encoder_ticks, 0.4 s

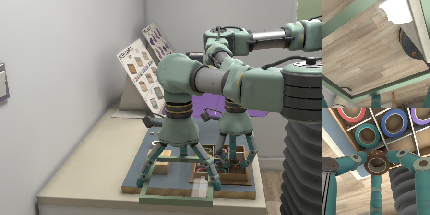R joints 88 0 -98 100 -124 100 41, 391 91 77, 0 0 -100, -87 -49 0, 34, tips 0 -23 146, 22 13 146, -22 13 146. L joints 94 45 -95 92 -121 106 -83, 536 279 134, 0 0 -100, -10 -100 0, 142, tips 0 93 140, 82 -47 138, -82 -48 138. Torso joints 344. Base. Camera 529 1103 578, 5 -95 -32, -100 -4 -4
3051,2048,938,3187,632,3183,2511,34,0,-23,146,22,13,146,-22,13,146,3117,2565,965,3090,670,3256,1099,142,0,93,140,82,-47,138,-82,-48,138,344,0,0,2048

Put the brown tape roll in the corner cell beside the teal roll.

3038,2045,930,3200,623,3179,2529,19,0,-15,143,11,6,141,-11,6,141,3117,2565,964,3090,670,3256,1099,142,0,90,141,77,-45,142,-76,-46,142,344,0,0,2048
